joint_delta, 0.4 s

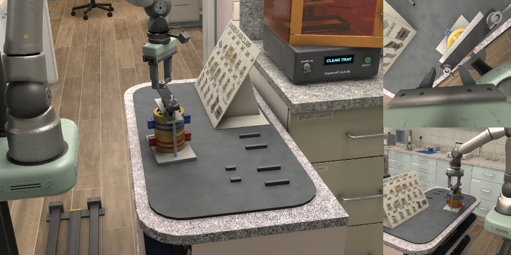R joints -79 10 -65 122 11 54 46, 400 120 200, 0 0 -100, -62 -78 0, 57. Torso joints 481. Base. Camera 283 -1300 741, 13 89 -44, 99 -15 -3

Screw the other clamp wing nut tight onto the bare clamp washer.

R581480595496468501042473 B500500500
